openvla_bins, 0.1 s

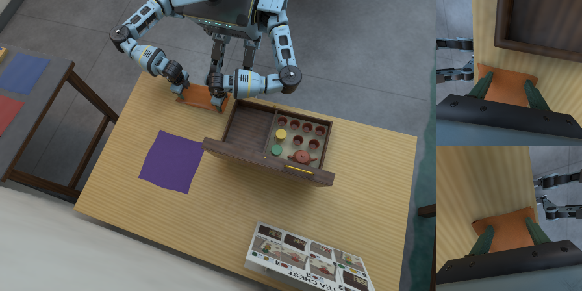R -173 -283 1424, 15 25 95, 36 -91 18, 67. L 22 -214 1374, 14 26 95, -37 91 -19, 68. Base. Camera 1222, -11 -35 -93

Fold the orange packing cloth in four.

126 131 126 128 128 128 157 127 131 127 128 128 128 158 128 128 128
